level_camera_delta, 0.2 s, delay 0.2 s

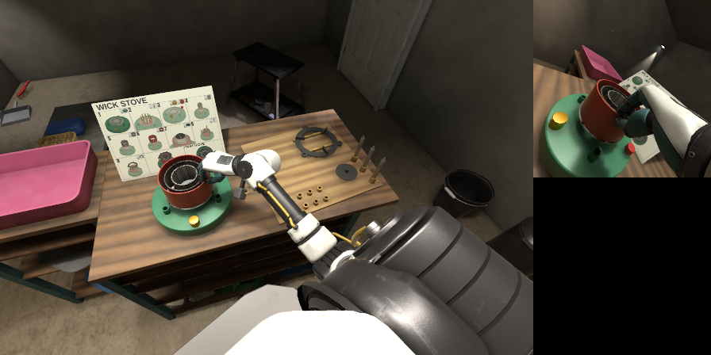R -188 605 467, -46 88 13, -83 -48 28, 0, tips 15 41 124, 23 52 125, 7 53 125, -10 43 56, -21 42 51. Base. Head -39 52. Camera 775, 0 79 62, 100 0 0

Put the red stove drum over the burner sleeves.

R500501500500500500505t500495500i500505500m500505500r500500500l500500500 B500500500 E500500
